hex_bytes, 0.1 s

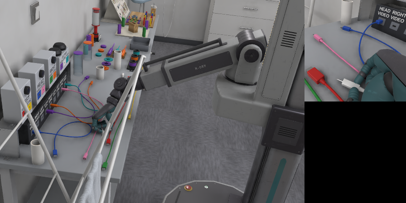R -126 877 1267, 16 87 -46, -94 0 -34, 0, tips 18 36 104, 19 56 103, 6 33 80, -8 30 73, -16 30 63. Base. Camera 874, 5 48 88, 99 -10 0

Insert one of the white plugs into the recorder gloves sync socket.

800800800800800800FFF8008008008008008008007F97F18017FC7F2800800800800800800
